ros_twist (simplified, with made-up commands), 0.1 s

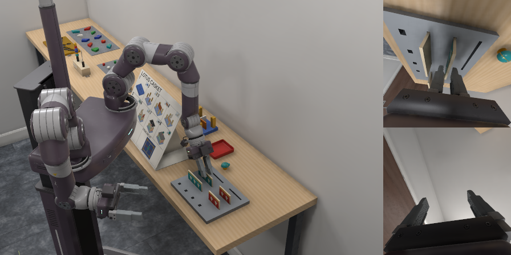R 369 -310 276, 97 24 -7, -24 97 6, 94. L 432 146 47, 39 -31 -87, 62 78 1, 20. Base. Camera 864 -1217 1238, -28 78 -56, 95 32 -2

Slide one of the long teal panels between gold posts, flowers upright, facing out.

right_twist: {linear: {x: 0.000, y: 0.000, z: 0.000}, angular: {x: 0.00, y: 0.00, z: 0.00}}
right_gripper: {position: 0.094}
left_twist: {linear: {x: -0.003, y: 0.003, z: 0.000}, angular: {x: 0.00, y: 0.00, z: 0.00}}
left_gripper: {position: 0.000}
cmd_vel: {linear: {x: 0.000, y: 0.000}, angular: {z: 0.00}}
